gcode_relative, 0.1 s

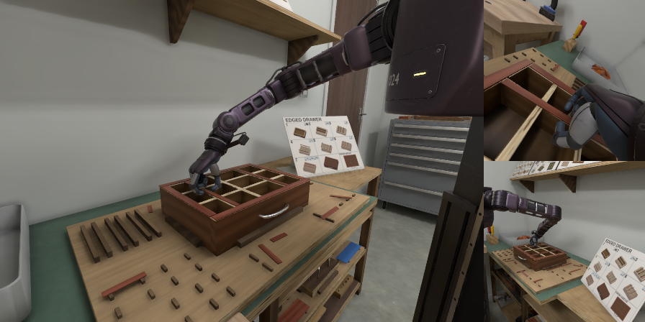R 466 -167 95, -13 11 -98, 65 76 0, 13, tips 14 21 91, 14 58 92, 5 36 62, -8 34 56, -18 33 50. Base. Camera 311 354 322, 12 -96 -25, -99 -13 0

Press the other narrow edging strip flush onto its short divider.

G91 G1 X0.0 Y0.2 Z4.7
